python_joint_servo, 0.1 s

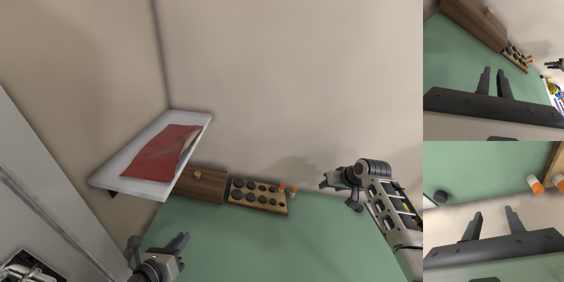R joints 25 31 4 73 27 -74 -2, 549 -462 109, 46 -9 -89, 18 98 0, 47. L joints -30 3 -11 116 40 -26 -15, 371 86 92, 81 -45 -37, -24 -84 49, 15. Torso joints 483. Base. Head 0 34. Camera 129 0 614, 83 0 -56, 0 -100 0
right.servo_j([0.437, 0.533, 0.070, 1.270, 0.468, -1.292, -0.030])
right.gripper.move(0.047)
left.servo_j([-0.515, 0.051, -0.183, 2.025, 0.690, -0.445, -0.255])
left.gripper.move(0.015)
torso.move(0.483)
base.move(0.000, 0.000, 0.000)
head.move(0.001, 0.599)

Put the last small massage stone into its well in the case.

right.servo_j([0.452, 0.563, 0.107, 1.205, 0.451, -1.269, 0.007])
head.move(0.003, 0.598)
